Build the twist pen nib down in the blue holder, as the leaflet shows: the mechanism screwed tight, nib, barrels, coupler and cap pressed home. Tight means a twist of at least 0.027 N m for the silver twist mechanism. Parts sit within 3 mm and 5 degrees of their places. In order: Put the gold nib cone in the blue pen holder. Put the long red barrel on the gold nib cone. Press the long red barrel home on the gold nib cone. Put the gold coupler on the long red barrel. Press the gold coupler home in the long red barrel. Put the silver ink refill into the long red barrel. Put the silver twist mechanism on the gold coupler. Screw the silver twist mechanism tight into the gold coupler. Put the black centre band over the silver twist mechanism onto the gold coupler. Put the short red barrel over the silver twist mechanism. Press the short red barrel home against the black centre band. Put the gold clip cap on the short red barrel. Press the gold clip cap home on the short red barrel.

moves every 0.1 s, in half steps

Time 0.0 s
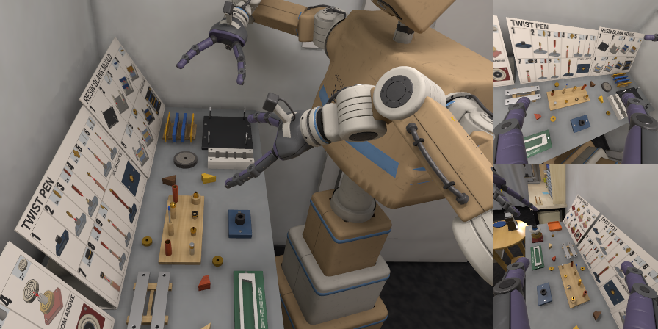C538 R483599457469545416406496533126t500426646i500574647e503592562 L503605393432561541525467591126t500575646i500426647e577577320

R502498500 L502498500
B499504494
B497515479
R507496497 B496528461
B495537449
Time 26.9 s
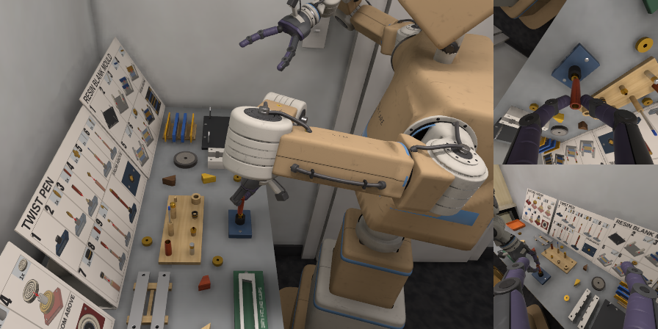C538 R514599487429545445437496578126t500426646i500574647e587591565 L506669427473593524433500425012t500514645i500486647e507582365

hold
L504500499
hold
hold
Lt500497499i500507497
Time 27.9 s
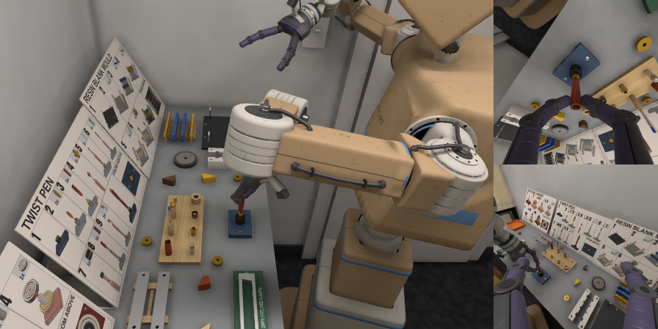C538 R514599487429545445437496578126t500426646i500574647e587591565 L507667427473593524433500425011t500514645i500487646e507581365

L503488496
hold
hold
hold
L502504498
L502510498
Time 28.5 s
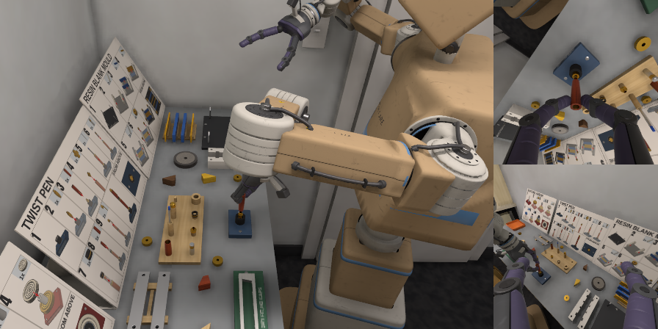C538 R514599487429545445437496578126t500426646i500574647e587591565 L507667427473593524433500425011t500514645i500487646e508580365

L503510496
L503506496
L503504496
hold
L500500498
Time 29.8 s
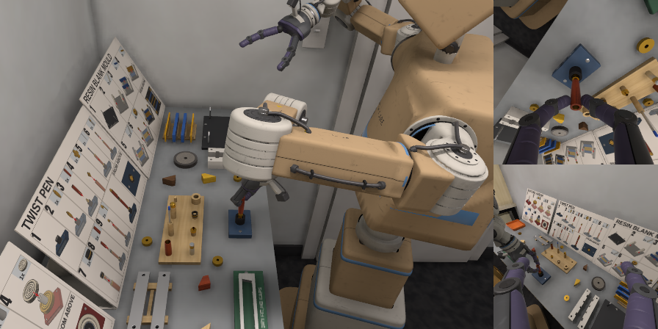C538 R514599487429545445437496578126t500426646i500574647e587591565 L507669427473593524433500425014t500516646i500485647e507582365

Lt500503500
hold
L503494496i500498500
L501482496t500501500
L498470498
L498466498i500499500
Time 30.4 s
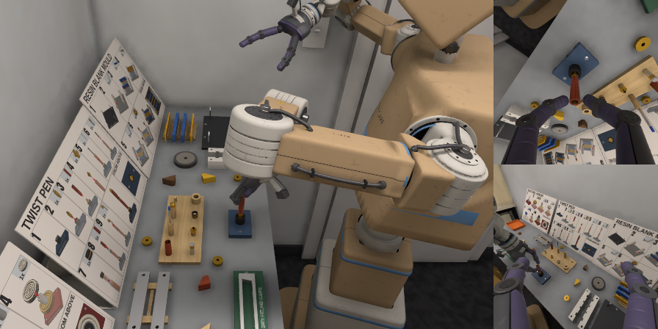C538 R514599487429545445437496578126t500426646i500574647e587591565 L506666427473593524433500425020t500519646i500482647e508580364

L499468496
L499480496
hold
hold
Lt500496500i500505500
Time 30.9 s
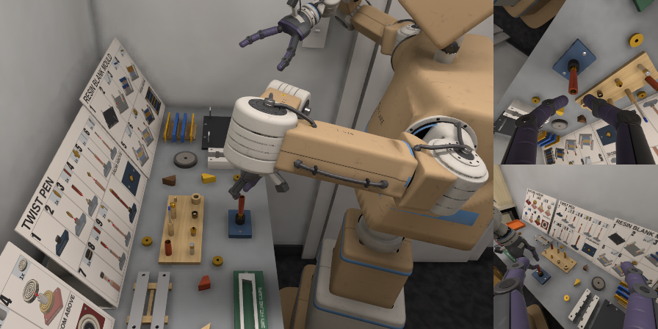C538 R514599487429545445437496578126t500426646i500574647e587591565 L506662426473593524433500425020t500519646i500482647e508577363

hold
Lt500496500i500505500
Lt500496500i500505500
Lt500496500i500505500
L502498498t500496500i500505500
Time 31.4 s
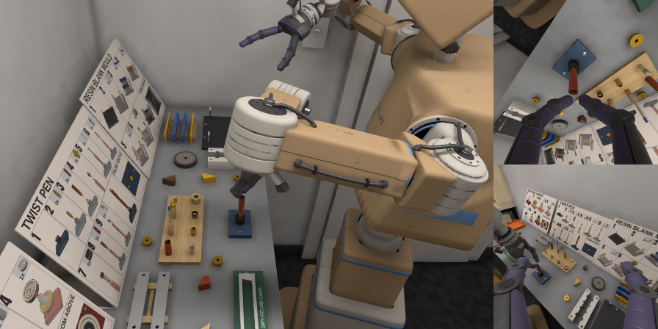C538 R514599487429545445437496578126t500426646i500574647e587591565 L506662426473593524433500425005t500512646i500490647e508577363

Lt500496500i500505500
Lt500496500i500505500
Lt500496501i500504500
L503506496t500499500i500502499
L503514496t500496498i500508497
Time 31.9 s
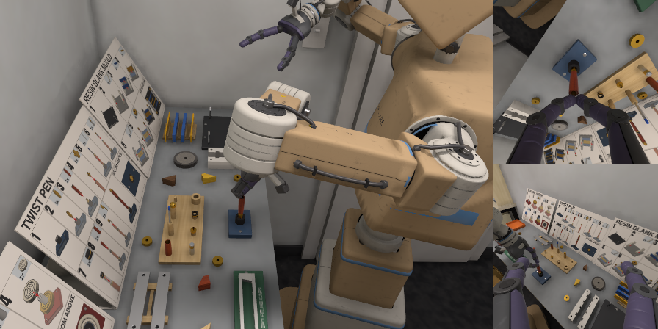C538 R514599487429545445437496578126t500426646i500574647e587591565 L506664426473593524433500425000t500508646i500494647e508578363

L502514498t500493497i500512495
L502510498t500493497i500512495
L503512496t500493497
L503514496
L501516494
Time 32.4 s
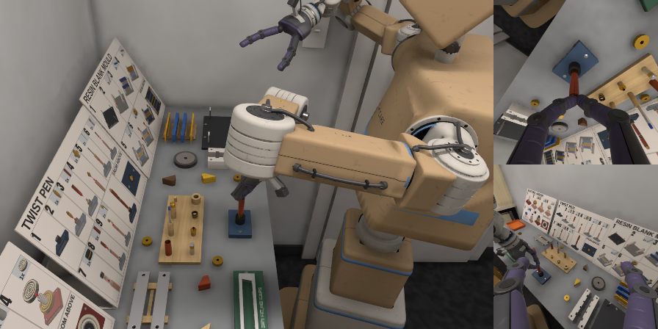C538 R514599487429545445437496578126t500426646i500574647e587591565 L506666427473593525433500425000t500508646i500496646e508580364

L501516494
L501516496
hold
hold
L503510494i500509497
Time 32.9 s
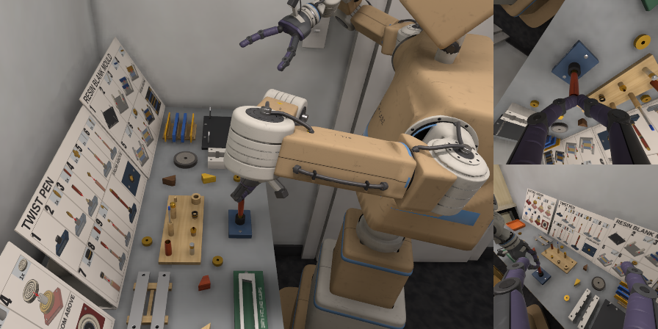C538 R514599487429545445437496578126t500426646i500574647e587591565 L506667427473593525433501425000t500508646i500497645e507581363

L503508494t500493497i500508497
L503502494i500507497
L501494494t500494498
L493484493t500498499i500502499
L479476490498496500500t500507500i500492500
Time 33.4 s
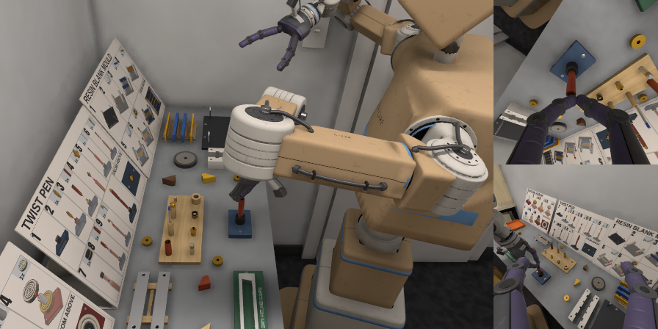C538 R514599487430545445437496578126t500426646i500574647e587591565 L504665426473593524434500425000t500508646i500495646e508580363

L457486480498490498500t500513500i500485500
L434502472498484498500e501500474
L423520465498480498500i500490501
L421530465498480498500
L432534469498482498500i500498500
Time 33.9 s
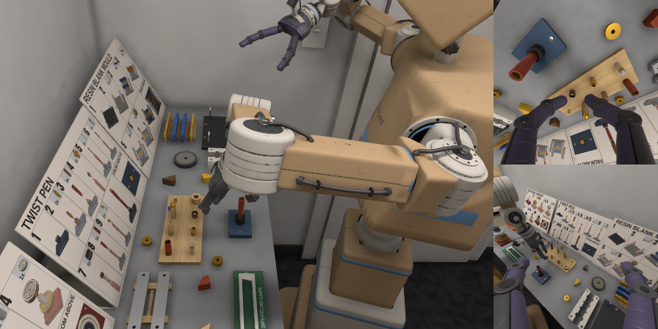C538 R514599486429545446437496578126t500426646i500574647e587591565 L486669418473595518446500416024t500521646i500480647e508581357

L444534475498484500500
L459534480498488500500
L472532487498490500500
L485526491
L497518495
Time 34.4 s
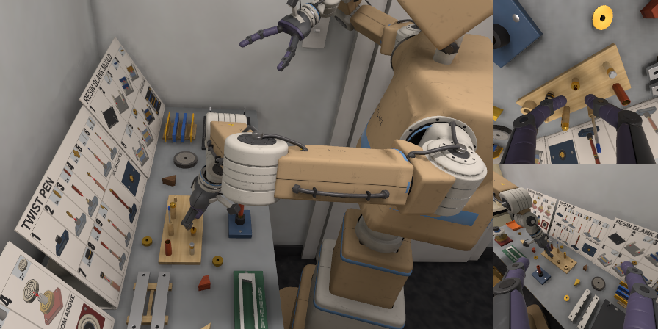C538 R514599487429545446437496578126t500426646i500574647e587591565 L477678415473595514454500411025t500521646i500480646e507588357

L501508496
hold
L502498498
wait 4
L502498500
hold
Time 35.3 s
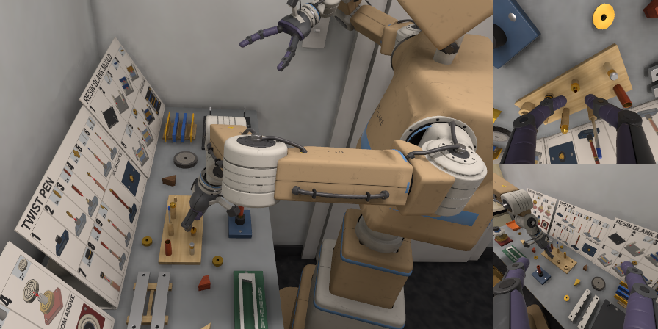C538 R514599486429545445437496578126t500426646i500574647e587591565 L477679415472595514454500411025t500521646i500480646e507589357

hold
hold
L503508496
L505518497
L503522496
L503522496
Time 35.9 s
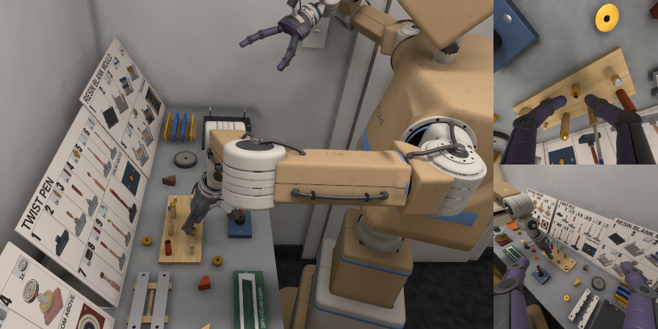C538 R514599486429545445437496578126t500426646i500574647e587591565 L477682415472595514454500411025t500521646i500480646e507591358

L502518498
L502512498
hold
hold
Lt500495500i500505500
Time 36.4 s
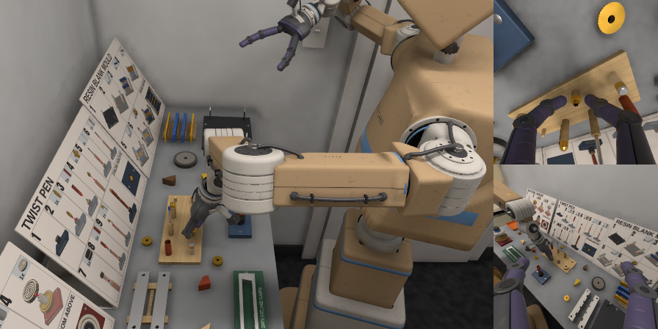C538 R514599486429545445437496578126t500426646i500574647e587591565 L477685415472595514454500411025t500521646i500480646e507593358

hold
Lt500495500i500505500
Lt500495500i500505500
Lt500495500i500505500
Lt500499499i500501499
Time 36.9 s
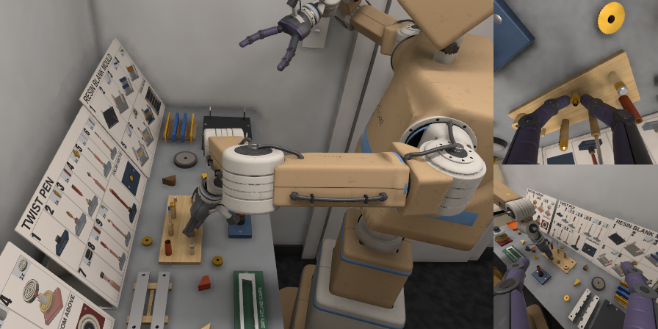C538 R514599486429545445437496578126t500426646i500574647e587591565 L477685415472595514454500411012t500514647i500485647e507593358

L502498498t500496498i500506497
Li500507497
Lt500495498
hold
hold
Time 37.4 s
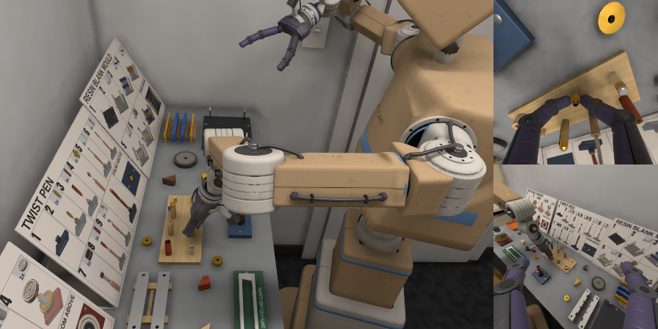C538 R514599486429545445437496578126t500426646i500574647e587591565 L477685415472595514454500411011t500514646i500486646e507593358

L502494498
L502488498
L504476499
L510462502500502500500
Re496502499 L525450509500508500500e500466498
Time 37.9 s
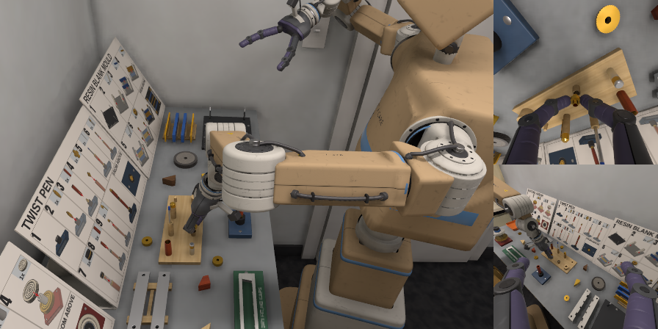C538 R514599486429545445437496578126t500426646i500574647e587591565 L478681415472595514453500412011t500514646i500486646e507591357

L542442514500512500500e502460502
L557438521500514500500e503458507
L567440524500516498500
L569444525500518498500
L565452522500516500500
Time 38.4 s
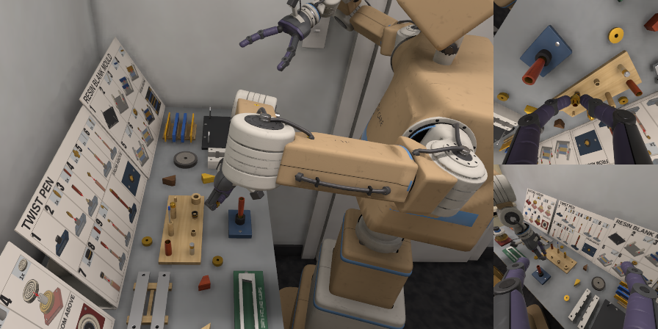C538 R514599487429545445437496578126t500426646i500574647e587592565 L493666421474595519441500419011t500514646i500486646e508580359

L559462523500514500500
L553470520498512498500
L546484517498510498500
L536496513500506500500
L523506506500504500500
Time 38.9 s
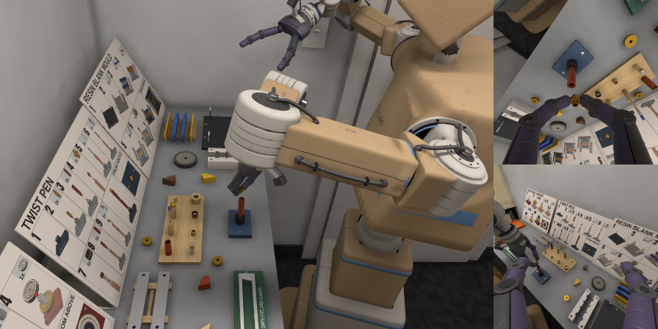C538 R514599487429545445437496578126t500426646i500574647e586592565 L506660427476595520434499425011t500514646i500486646e509575365

L510512500
L504512499
L502506498
hold
hold
L501498496
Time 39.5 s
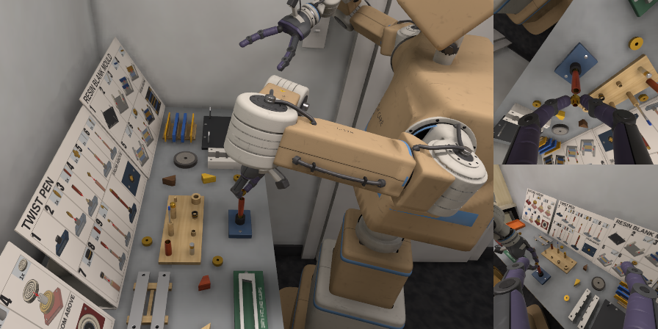C538 R514599487429545445437496578126t500426646i500574647e586592565 L507663427477595520433500426011t500514646i500486646e508577366

hold
hold
L500504498
L500510498
L500512498
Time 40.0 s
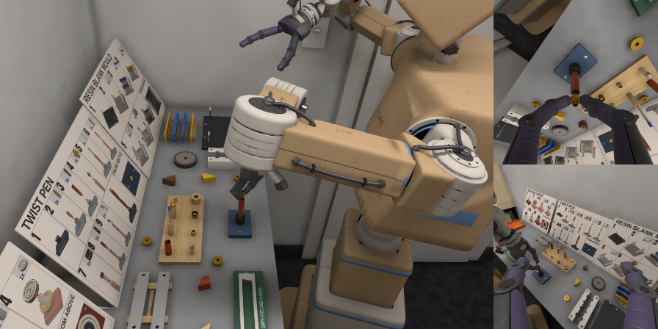C538 R514599487429545445437496578126t500426646i500574647e586592565 L506664427477595520433500426011t500514646i500486646e508578366

L500508498
L502504498
L502502498
L503504496
L503506496
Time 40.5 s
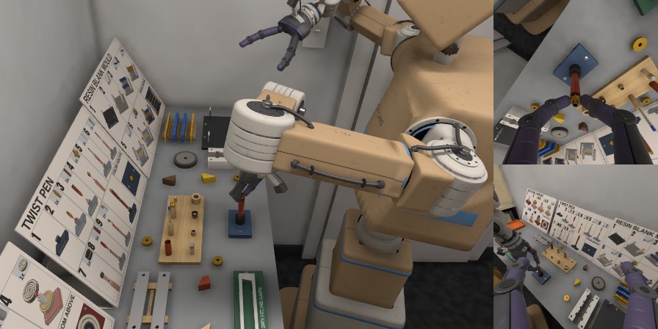C538 R514599487429545445437496578126t500426646i500574647e586592565 L506666427477595520433500426011t500514646i500486646e508580366

L503504496
L500502498
hold
hold
L503498496
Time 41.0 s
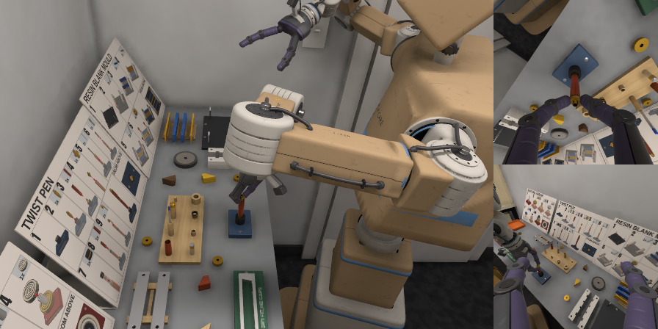C538 R514599487429545445437496578126t500426646i500574647e586592565 L506667427477595520433500426011t500514646i500486646e508581366

hold
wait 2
Lt500498499i500503499
L502496498t500501500i500501500
Lt500502500i500498500
Lt500503500i500496500
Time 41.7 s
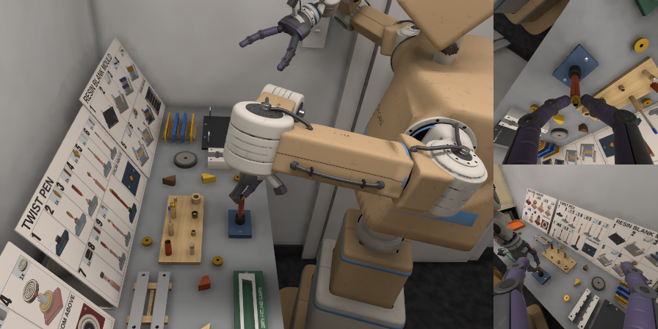C538 R514599487429545445437496578126t500426646i500574647e586592565 L506667427477595520433500426014t500515646i500485646e508581366

hold
Lt500502500i500498500
Lt500502500
hold
L501490496
L500478498
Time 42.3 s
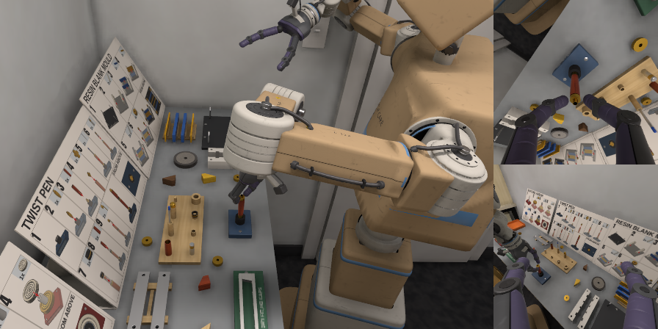C538 R514599487429545445437496578126t500426646i500574647e586592565 L506666427477595520433500426020t500519646i500482646e508580366

L500470498e503478496
L502470498e504474499
L502476498
hold
Li500499500
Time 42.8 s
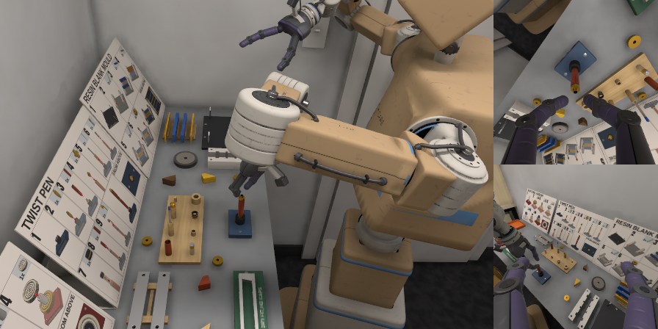C538 R514599487429545445437496578126t500426646i500574647e587592565 L506661427477595520433500426020t500519646i500482646e509575366

hold
Lt500495500i500504500
hold
Lt500495500i500504500
Lt500495500i500504500
Lt500495500i500504500
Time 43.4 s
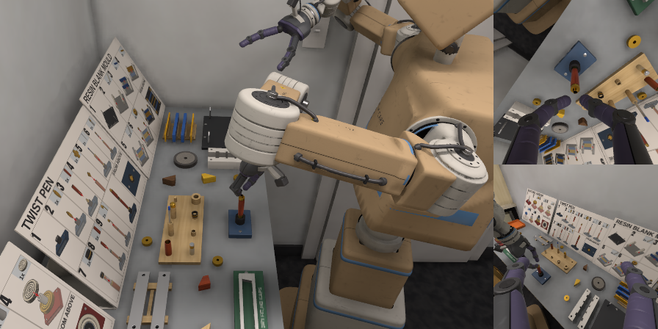C538 R514599487429545445437496578126t500426646i500574647e587592565 L506661427477595520433500426010t500513646i500486646e509575366

Lt500495500i500504500
L501496496t500495500i500504500
Lt500495500i500504500
Lt500497500i500505500
L502498498i500505500
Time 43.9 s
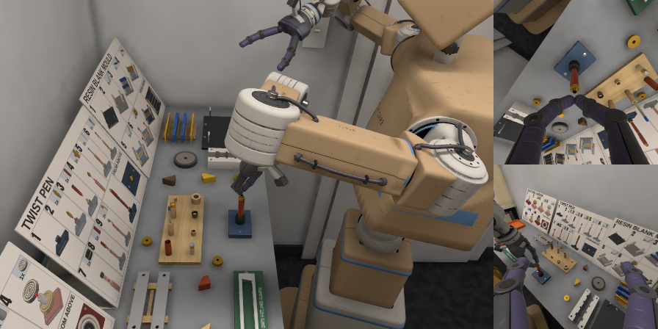C538 R514599487429545445437496578126t500426646i500574647e587592565 L506661427477595520433500426000t500506646i500491647e509575365

L502502498t500498499i500503499
L502510498t500494497i500508496
L503514496t500492497i500511495
L503512496t500492497
L503510496t500493497
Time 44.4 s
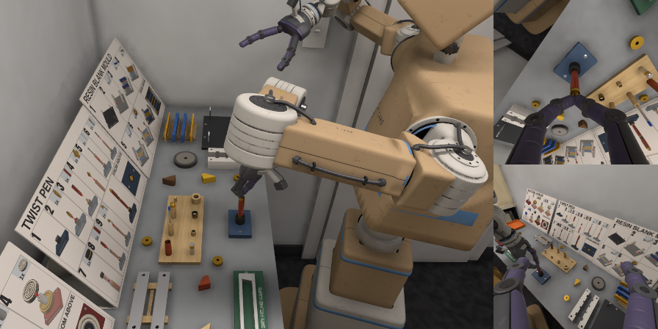C538 R514599487429545445437496578126t500426646i500574647e587592565 L506664427477595521433500426000t500504646i500493647e508577366

L505508495
L505508495
L503508496
hold
Li500509496
Li500509496
Lt500496498i500509496
L503504494t500496499i500509497
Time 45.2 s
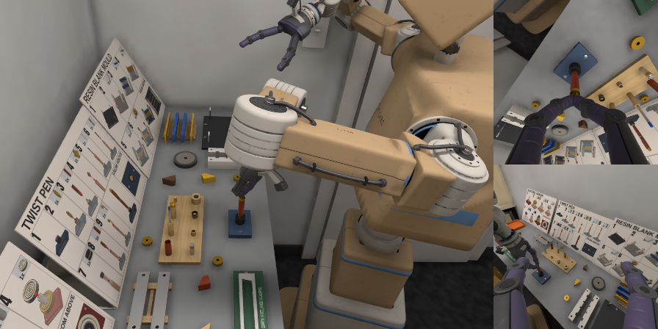C538 R514599487429545445437496578126t500426646i500574647e586592565 L506664427476595521433500426000t500502645i500493646e508578366

L503500496i500508497
L503496496t500497499i500508497
L499486496t500498499i500507497
L493470495500498500500t500505500i500500498
L476460489502492500500t500511500i500493499
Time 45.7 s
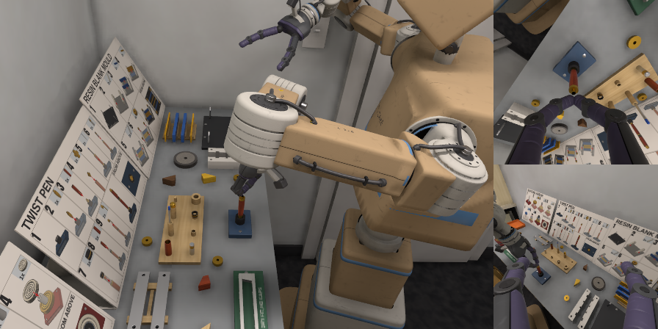C538 R514599487430545445437496578126t500426646i500574647e586592565 L505661427477595520434500425000t500505646i500492647e508576365

L450458483502488500500t500513500i500491500
L425466474502484502500
L410478469502482502500
L404488468502480502500
L404496470502480502500e499504492
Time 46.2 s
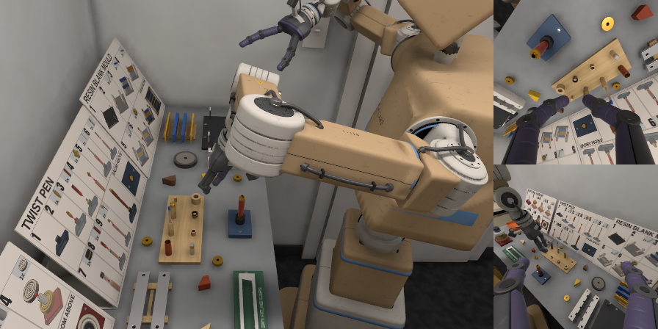C538 R514599486429545446437496578126t500426646i500574647e587592565 L485654421473595518445500416018t500518646i500483647e509574357

L412502472501482504500
L423508476501484504500
L439514479502486502500
L454518483500490502500
L470520488500494502500
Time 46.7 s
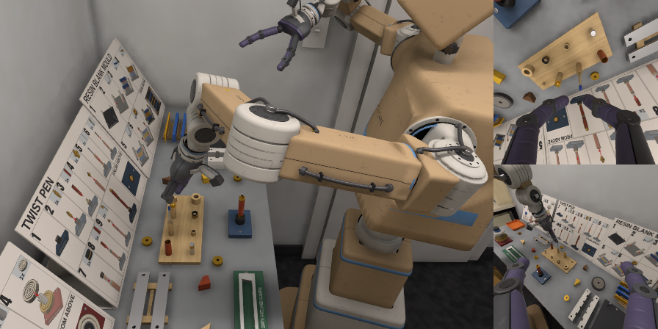C538 R514599486429545446437496578126t500426646i500574647e587592565 L465657415470594514457500410019t500518646i500483647e508577358

L487518495
L498514498
L502506498
hold
hold
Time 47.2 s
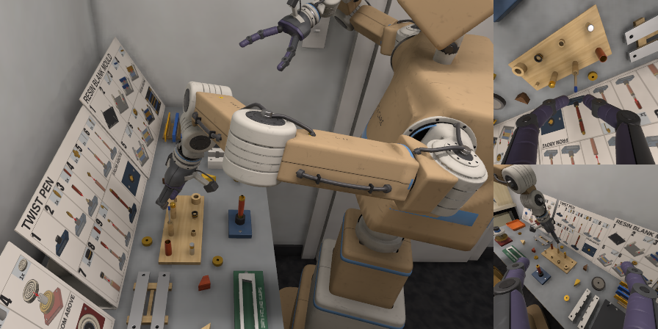C538 R514599486429545445437496578126t500426646i500574647e587592565 L463661414469594514458500409019t500518646i500483647e508579358

L502510498
L502522498
L502524498
L503518496
L502508498
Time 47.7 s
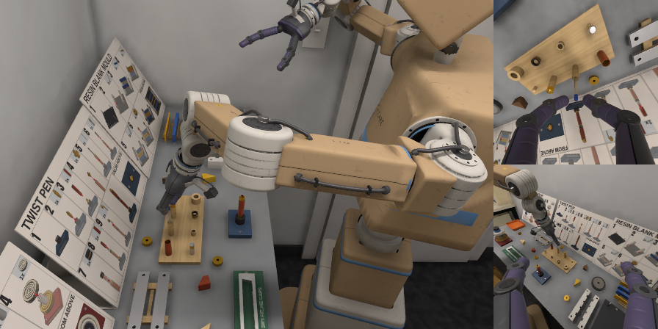C538 R514599487429545445437496578126t500426646i500574647e587592565 L463666414469594514458500409019t500518646i500483647e507582358

hold
hold
Lt500496500i500505500
hold
Lt500496500i500505500
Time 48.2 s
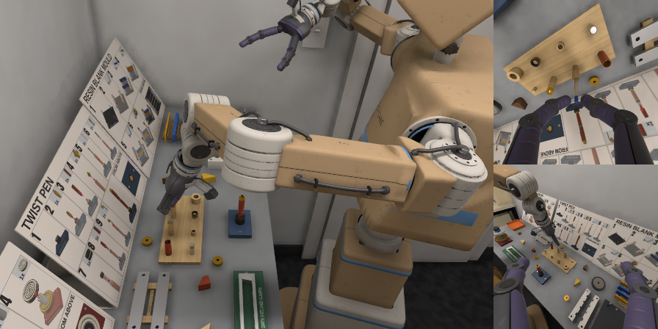C538 R514599486429545445437496578126t500426646i500574647e587592565 L463666414469594514458500409011t500515646i500487647e507582359

Lt500496501i500505500
Lt500496501i500505500
Lt500495500i500505500
Lt500494500i500506500
Lt500497499i500503499
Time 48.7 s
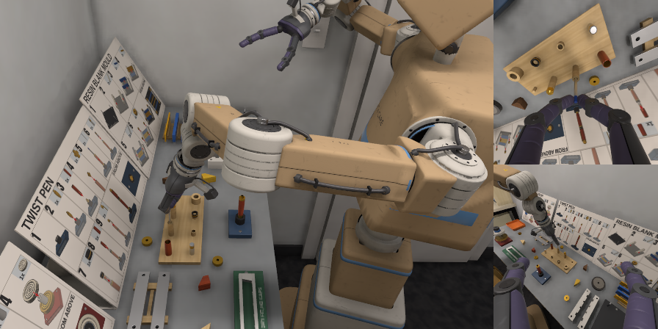C538 R514599486429545445437496578126t500426646i500574647e587592565 L463666414469594514458500409002t500509647i500491648e507582359

Lt500495497i500508496
Lt500496497
Lt500494497i500509496
Lt500494498
hold
hold
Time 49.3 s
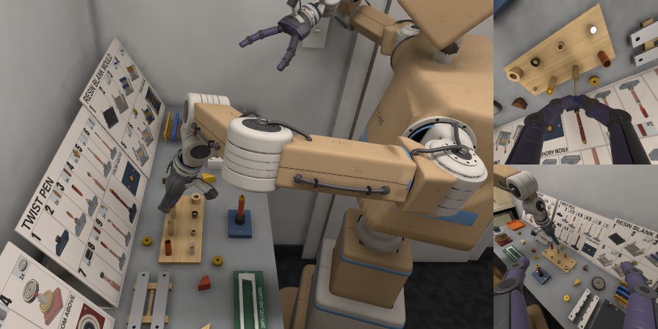C538 R514599486429545445437496578126t500426646i500574647e587592565 L463666414469594514458500409001t500509646i500492647e507582359

L503494496
L503488496
L502472498
L502456498
L506434499
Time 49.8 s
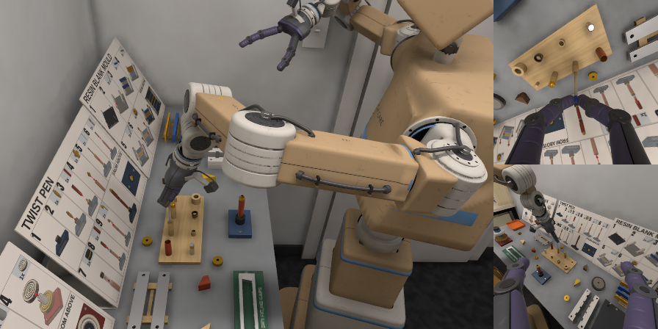C538 R514599486429545445437496578126t500426646i500574647e587592565 L463659414469594514458500409001t500509646i500492647e508579358

L518420501500504500500e511450498
L543420508500510500500
L570426517500516500500e516446491
L589440523500518500500e519444497
L597454526500520500500e518452503
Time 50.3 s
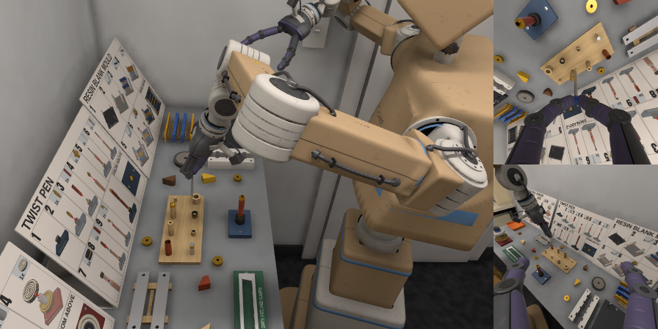C538 R514599486430545445437496578126t500426646i500574647e587592565 L479641419470594518448500415001t500509646i500492647e512565355

L599466526498520498500e517458509
L597472526498518498500e517458515
L587482522500516498500e515468517
L576490520500514498500
L562500516500512498500
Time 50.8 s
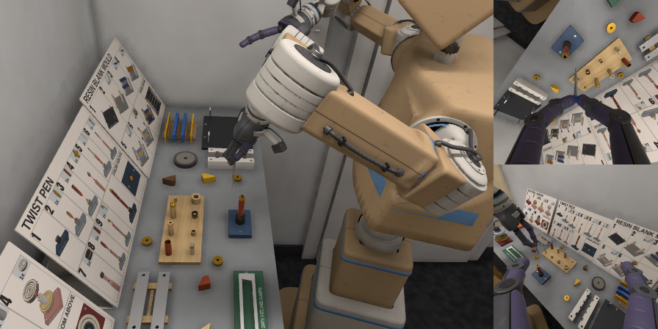C538 R514599487430545445437496578126t500426646i500574647e587592565 L501636426473594522436499423001t500509646i500492647e516555358

L547508511500510498500
L530512505
L514514501
L506512499
L502508498
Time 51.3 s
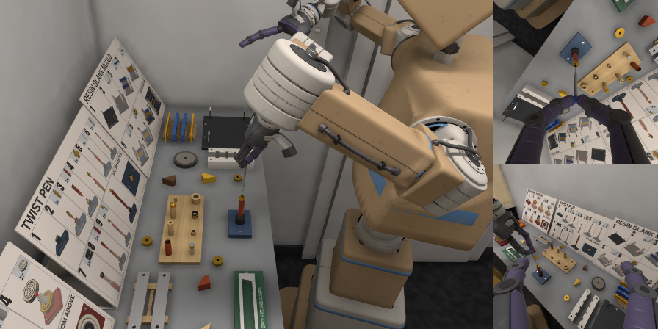C538 R514599487430545445437496578126t500426646i500574647e587592565 L507639427474594523433500426001t500509646i500492647e515556361

hold
hold
hold
L500502498
L500508498
L502512498
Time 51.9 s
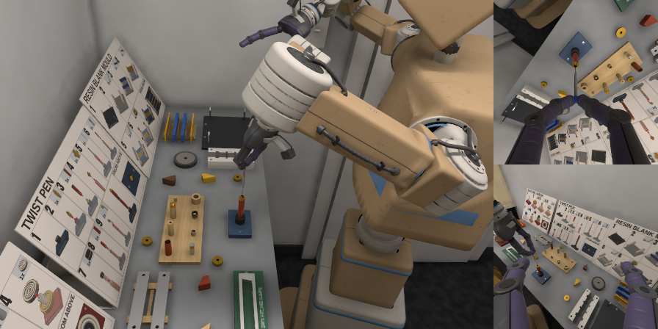C538 R514599487429545445437496578126t500426646i500574647e587592565 L506641427474594523433500426001t500509646i500492647e515557362

L503514496
L503524496
L501532496
L503542496
L503550496
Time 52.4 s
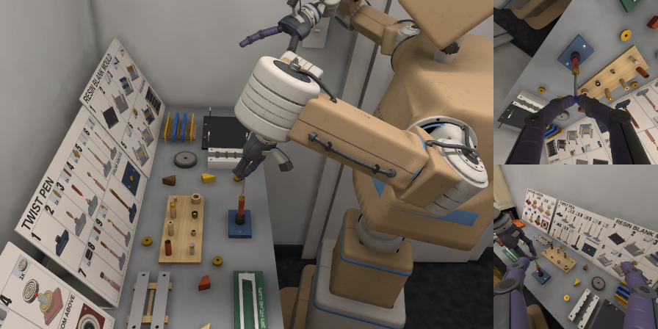C538 R514599487429545445437496578126t500426646i500574647e587592565 L506650427475594523433500426001t500509646i500492647e512563363

L503552496
L503550496
L503542496e492528509
L503532496
L502520498
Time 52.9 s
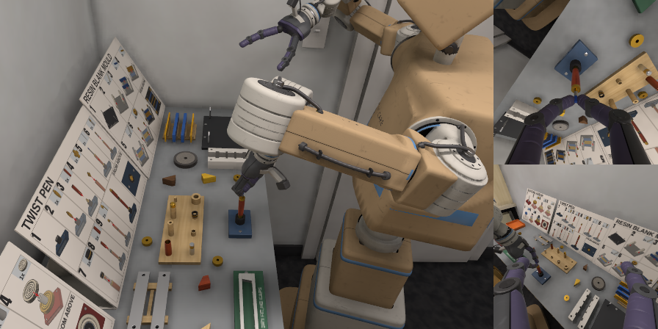C538 R514599487429545445437496578126t500426646i500574647e587592565 L506662427474594523433500426001t500509646i500492647e510571366

L503514496
hold
hold
hold
Lt500497499i500504499
Lt500499500i500501500
